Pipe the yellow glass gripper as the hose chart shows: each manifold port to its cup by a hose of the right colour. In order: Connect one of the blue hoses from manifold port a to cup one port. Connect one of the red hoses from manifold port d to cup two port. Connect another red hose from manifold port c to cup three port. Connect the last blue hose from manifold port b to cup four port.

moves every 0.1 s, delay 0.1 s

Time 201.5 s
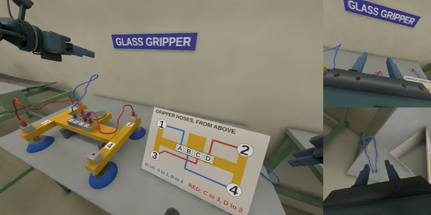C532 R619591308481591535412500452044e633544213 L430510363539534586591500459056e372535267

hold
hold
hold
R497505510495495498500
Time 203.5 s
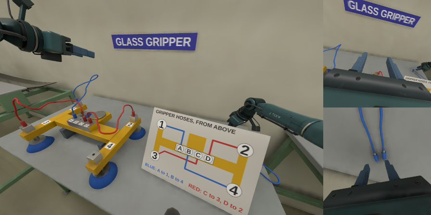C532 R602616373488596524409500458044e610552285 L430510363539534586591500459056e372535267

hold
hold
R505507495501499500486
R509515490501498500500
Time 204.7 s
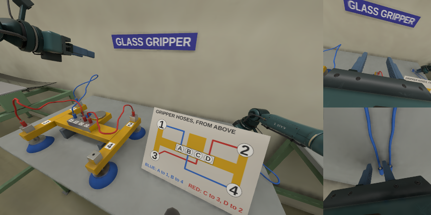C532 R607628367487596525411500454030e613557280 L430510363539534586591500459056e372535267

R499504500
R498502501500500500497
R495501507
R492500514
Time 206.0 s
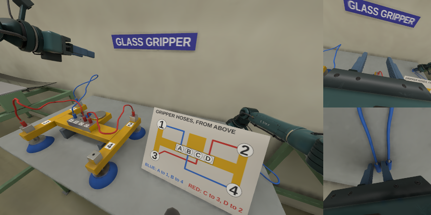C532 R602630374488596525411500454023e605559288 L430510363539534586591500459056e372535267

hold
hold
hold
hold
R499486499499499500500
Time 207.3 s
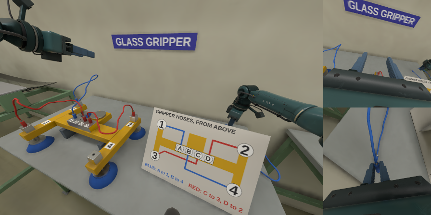C532 R595600364502600500435501424014e604541290 L430510363539534586591500459056e372535267

R488458479489476484500e492471502
R491460480491476483500
R494462480493476483500
R497465481495476484500
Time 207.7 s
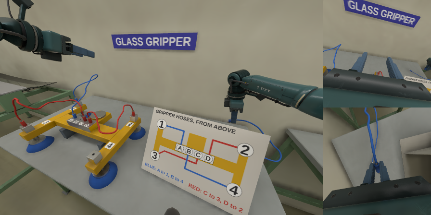C532 R591583356527596491464501407014e602530290 L430510363539534586591500459056e372535267

R500467481496475484500e504470488
R503470481497475484500e505463483
R505471480499475484500e509468480
R506473481501475485500e514478477
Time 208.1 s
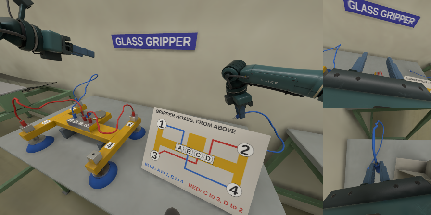C532 R591570348550587500500501400014e605517283 L430510363539534586591500459056e372535267

R506473482502475485500
R505473483503475485500
R505472483505475485500
R504472483507475486500
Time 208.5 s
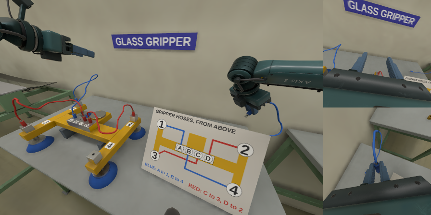C532 R593558340563574525536500407014e613512272 L430510363539534586591500459056e372535267

R503473483508475487500
R502474485508476488500
R502476486508479489500
R501481489507483492500e517507470
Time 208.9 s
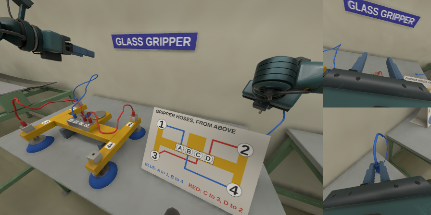C532 R594547334561558554566501425014e622513258 L430510363539534586591500459056e372535267

R500486491506487494500
R500492496503493497500
hold
hold
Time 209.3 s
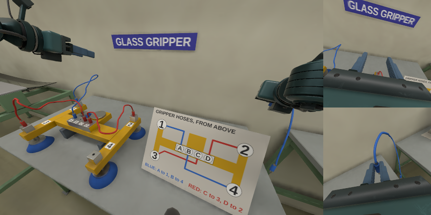C532 R594543331555550567577500437014e626515251 L430510363539534586591500459056e372535267

R500500500
hold
hold
hold
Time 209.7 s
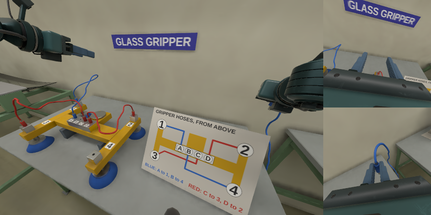C532 R594543331555550567577500436014e626515251 L430510363539534586591500459056e372535267

hold
hold
hold
hold
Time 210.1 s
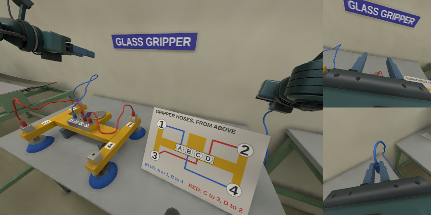C532 R594543331555550567577500436014e626515251 L430510363539534586591500459056e372535267

hold
hold
hold
hold
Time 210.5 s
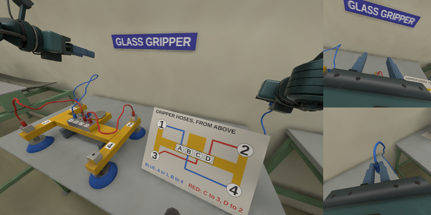C532 R594543331555550567577500436014e626515251 L430510363539534586591500459056e372535267

hold
hold
hold
hold
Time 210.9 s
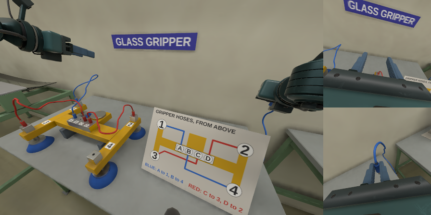C532 R594543331555550567577500436014e626515251 L430510363539534586591500459056e372535267

hold
hold
hold
hold
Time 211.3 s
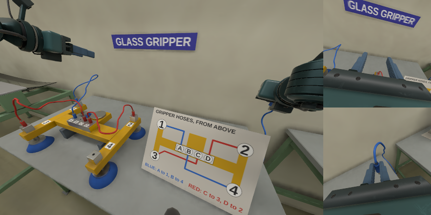C532 R594543331555550567577500436014e626515251 L430510363539534586591500459056e372535267

hold
hold
hold
hold
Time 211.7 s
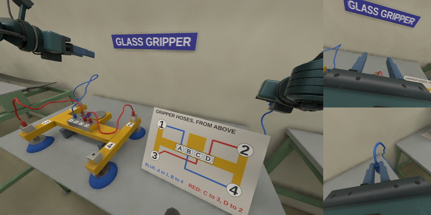C532 R594543331555550567577500436014e626515251 L430510363539534586591500459056e372535267

hold
R506496497501500499500
R513492494
R521489490501501499500
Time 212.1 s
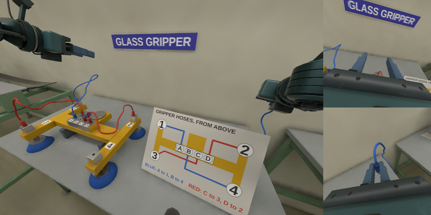C532 R596542330555549567577500436014e627517249 L430510363539534586591500459056e372535267

R525487488501502499500
R526485488502502499500
R526485488502502498500
R525484488
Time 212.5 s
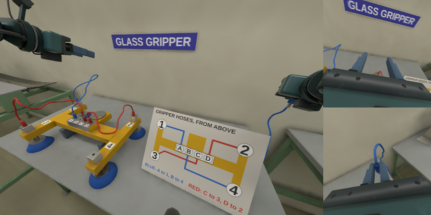C532 R606536325557548567576501435014e631524240 L430510363539534586591500459056e372535267

R523483489501501498500
R520480490502501498500
R517478492
R512474494502500498500
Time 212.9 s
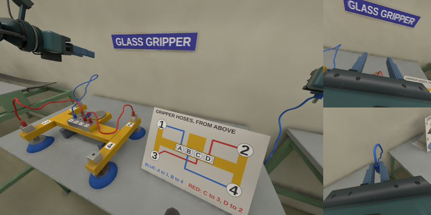C532 R615529321559545567575500434014e633529234 L430510363539534586591500459056e372535267

R508472496502500498500
R505469497503500498500e498490498
R504468498503499498500e498491500
R503467498503499497500e498492503
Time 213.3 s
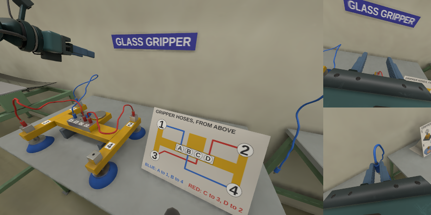C532 R618516319560541569575500434014e633526233 L430510363539534586591500459056e372535267

R503469498502499498500
R503470498502499498500
R503472498502499498500
R502477498502499498500
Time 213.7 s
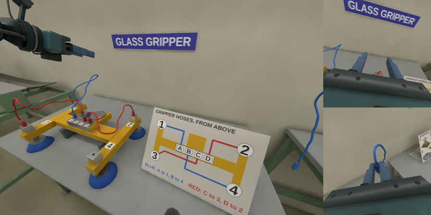C532 R620504319560538571576500436014e632523235 L430510363539534586591500459056e372535267

R501482499 L502501499
R499486500501499499500 L512505495500503500500
R497488501501498499500 L524509490501507500500
R495486501501496499500 L536514485501510499500
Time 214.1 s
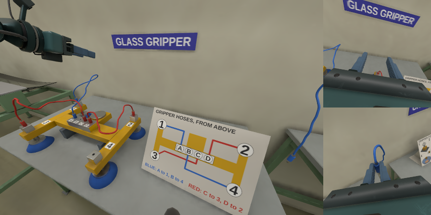C532 R620496318559536572577500437014e631520236 L433511362541534585590500456056e372535267

R494483501501495500500 L544517481501512499500
R493481501501494500500 L548519479502513499500
R492480502501494499500 L549519478502513499500
R492478502501494499500 L549519478501513499500
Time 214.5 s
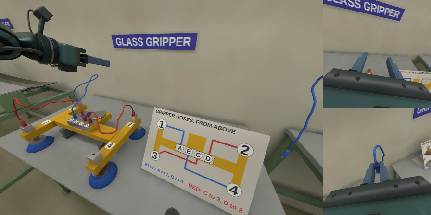C532 R617489319554535577582500443014e630517236 L451519354555531577581500442056e372537268

R491475502501493499500 L549519478501513499500e505499510
R489471502501492499500 L549519478501513499500
R488467502502491499500 L548518478501513499500
R485465502502489499500e492487511 L548520478501513498500
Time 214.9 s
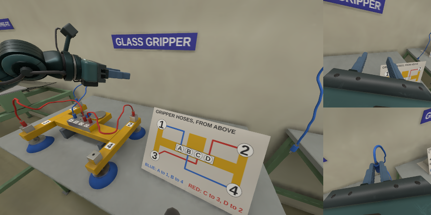C532 R613478320546533582587500451014e627512238 L472526345569529566569500428056e374538273

R483465503502488499500e491487512 L548519478501513498500
R482466503501488499500 L548519478501513498500
R480466502502487499500 L548519478501513499500
R477467502502485499500 L545518479501513499500e517505525
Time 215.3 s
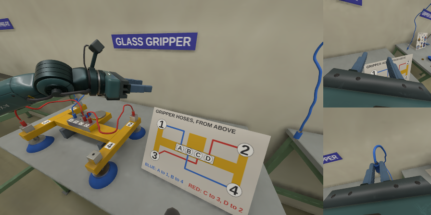C532 R606464321532531589594500467014e623505242 L492534336581526553555500416056e380540283

R476469503502485499500 L541516480501512499500e520505524
R474469504502484500500 L532513484501509499500e517506519
R472471503501484500500 L524510488500506499500e514507515
R470473503501483500500 L513505494500504499500
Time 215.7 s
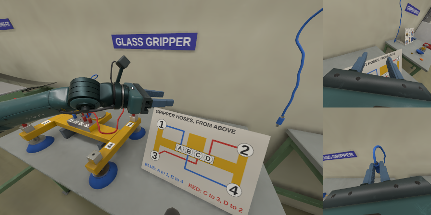C532 R596451322511529595599500488014e618498245 L507540328588525541542500409056e387542291

R468475503501482500500
R466479504501480500500
R464481504501480500500
R464484504501480500500
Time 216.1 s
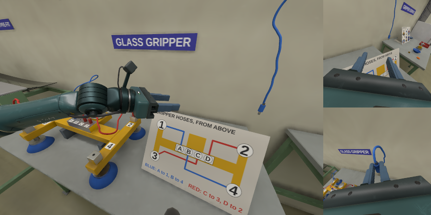C532 R582441324486529595599500515014e612493250 L510542327589524538539500408056e388544292

R464486503501480500500
R466488503501481500500
R470489503501483500500
R475491502501486500500
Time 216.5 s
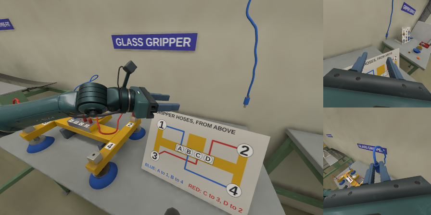C532 R568436325460528588591500541014e606490256 L509542327589524538540500408056e388543292

R480493501500489500500
R488496500500493500500
hold
R500500500
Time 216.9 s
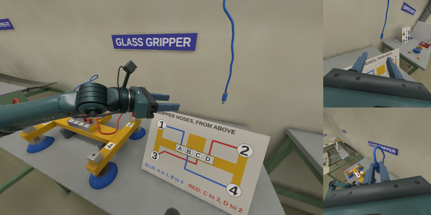C532 R561433326449528581585500553014e603489259 L509542327589524538540500408056e388543292

hold
hold
R493499502500497501500
R486497504500493501500
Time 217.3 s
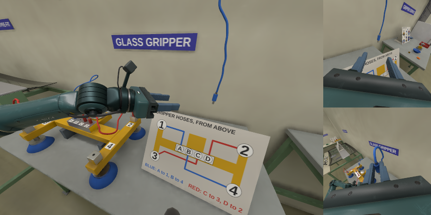C532 R560433326449528581584500554014e603489259 L509542327589524538540500408056e388543292

R481497504500491500500
R483498503500491500500
R490499501
hold
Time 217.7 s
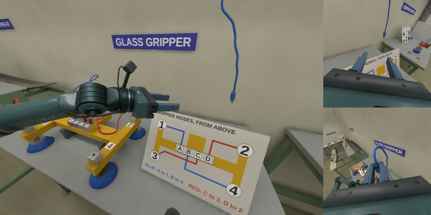C532 R554432327439527574577500563014e599488262 L509542327589524538540500408056e388543292

hold
hold
hold
R500500500
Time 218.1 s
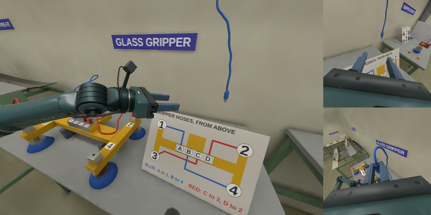C532 R553432327439527574577500564014e599488262 L509542327589524538540500408056e388543292

hold
hold
hold
hold
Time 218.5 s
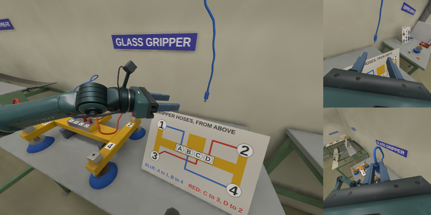C532 R553433327439527574577500564014e599488262 L509542327589524538540500408056e388543292

hold
hold
hold
hold
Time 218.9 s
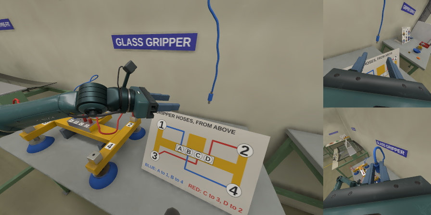C532 R553432327439527574577500563014e599488262 L509542327589524538540500408056e388543292

hold
hold
hold
hold
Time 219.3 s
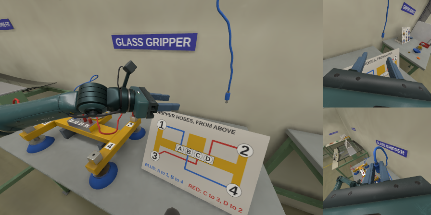C532 R553432327439527574577500563014e599488262 L509542327589524538540500408056e388543292

hold
hold
hold
hold
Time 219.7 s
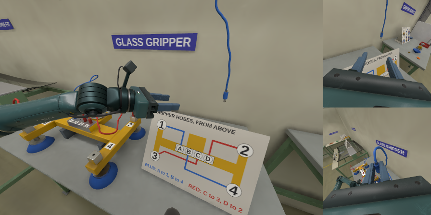C532 R553432327439527574577500563014e599488262 L509542327589524538540500408056e388543292

hold
hold
hold
hold
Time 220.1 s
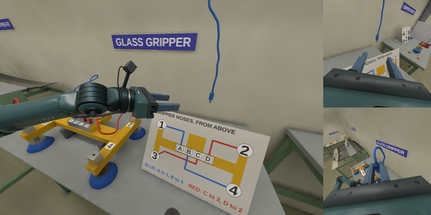C532 R553432327439527574577500563014e599488262 L509542327589524538540500408056e388543292

hold
hold
hold
hold
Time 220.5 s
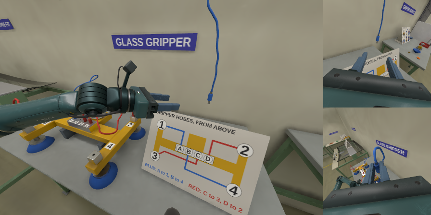C532 R553432327439527574577500563014e599488262 L509542327589524538540500408056e388543292

hold
hold
hold
hold
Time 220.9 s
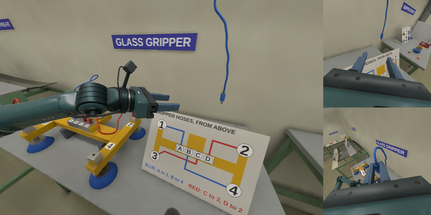C532 R553432327439527574577500563014e599488262 L509542327589524538540500408056e388543292

hold
hold
hold
hold
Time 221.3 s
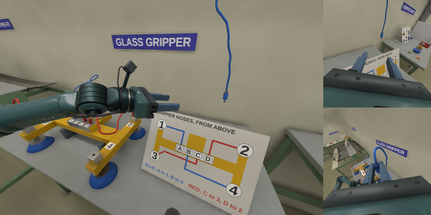C532 R553432327439527574577500563014e599488262 L509542327589524538540500408056e388543292

hold
hold
hold
hold
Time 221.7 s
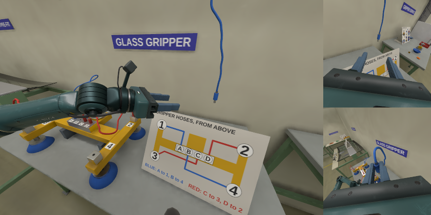C532 R553432327439527574577500563014e599488262 L509542327589524538540500408056e388543292

hold
hold
hold
hold
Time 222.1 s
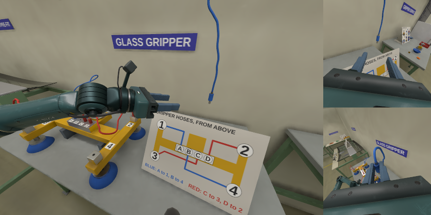C532 R553432327439527574577500563014e599488262 L509542327589524538540500408056e388543292

hold
hold
hold
hold
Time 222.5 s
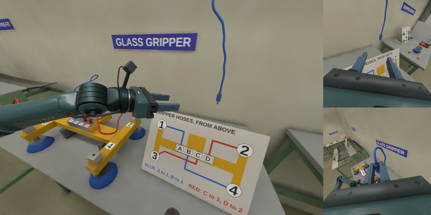C532 R553432327439527574577500563014e599488262 L509542327589524538540500408056e388543292

hold
hold
hold
hold
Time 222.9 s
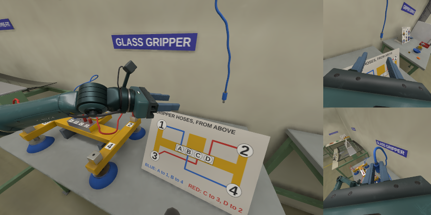C532 R553432327439527574577500563014e599488262 L509542327589524538540500408056e388543292

hold
hold
hold
hold
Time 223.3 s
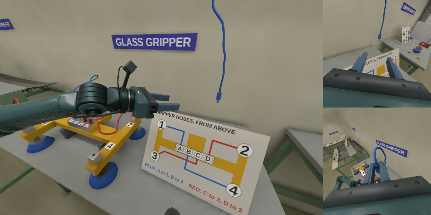C532 R553432327439527574577500563014e599488262 L509542327589524538540500408056e388543292

hold
hold
hold
hold
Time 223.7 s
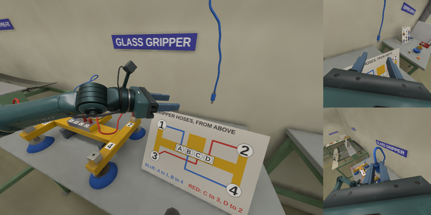C532 R553432327439527574577500563014e599488262 L509542327589524538540500408056e388543292

hold
hold
hold
hold
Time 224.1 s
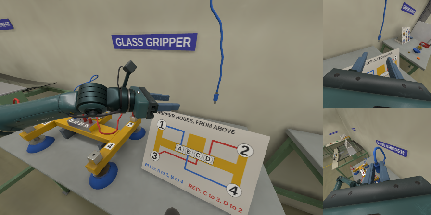C532 R553432327439527574577500563014e599488262 L509542327589524538540500408056e388543292

hold
hold
hold
L512500504
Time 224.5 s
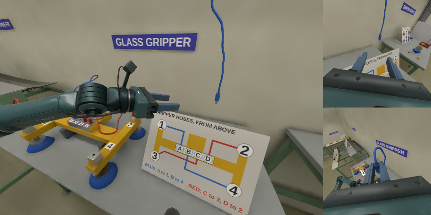C532 R553432327439527574577500563014e599488262 L509542327589524538540500408056e388543292

L525501509500500501503
L539502514e537501531
R501500500500499500500 L546501517500500501495e544500532
L549501517499500501500e548498529
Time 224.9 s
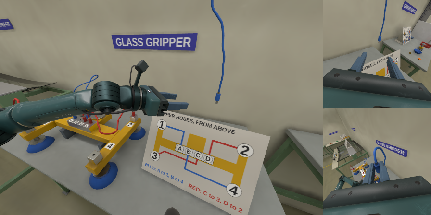C532 R553432327439527574577500564014e599487262 L521542331589525538539500408059e401544303

L548501518499499501494e549498525
L546502517500499502500e547498520
L542501515e542496515
L534501512500500501500e534496510
